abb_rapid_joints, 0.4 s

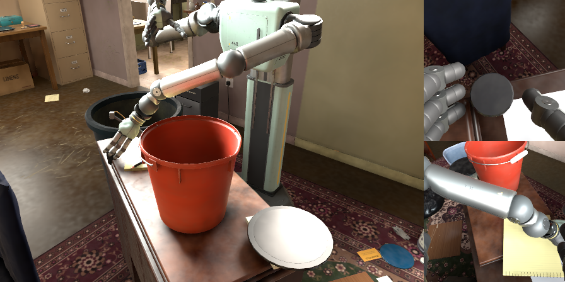R joints 31 63 27 145 -84 24 -159, 409 -204 419, 50 71 -50, 79 -61 -8, 126, tips 0 -75 145, 23 74 147, 0 74 147, -23 74 147. L joints 78 -17 -114 43 -29 -16 -161, 705 -234 28, 59 -36 -72, -63 -77 -12, 57, tips 0 38 145, 23 -37 147, 0 -37 147, -23 -37 147. Torso joints 704. Camera 1313 753 697, -68 -54 -50, -63 78 1
T_ROB_R: MoveAbsJ [30.6,62.6,27.0,144.5,-83.7,23.5,-158.7], vmax, fine, tool0;
T_ROB_R: g_MoveTo 126.1;
T_ROB_R: Set_thumb [0.0,-75.3,145.1];
T_ROB_R: Set_index [23.0,73.6,146.7];
T_ROB_R: Set_middle [0.0,73.6,146.7];
T_ROB_R: Set_ring [-23.0,73.6,146.7];
T_ROB_L: MoveAbsJ [77.9,-17.2,-114.5,42.8,-29.5,-16.4,-161.2], vmax, fine, tool0;
T_ROB_L: g_MoveTo 56.9;
T_ROB_L: Set_thumb [0.0,37.7,144.9];
T_ROB_L: Set_index [23.0,-36.9,146.7];
T_ROB_L: Set_middle [0.0,-36.9,146.7];
T_ROB_L: Set_ring [-23.0,-36.9,146.7];
Set_torso [704.0];

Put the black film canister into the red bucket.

T_ROB_L: MoveAbsJ [77.8,-17.2,-114.6,42.8,-29.4,-16.4,-161.2], vmax, fine, tool0;
T_ROB_L: g_MoveTo 42.3;
T_ROB_L: Set_thumb [0.0,30.0,144.9];
T_ROB_L: Set_index [23.0,-29.1,146.7];
T_ROB_L: Set_middle [0.0,-29.1,146.7];
T_ROB_L: Set_ring [-23.0,-30.1,146.7];
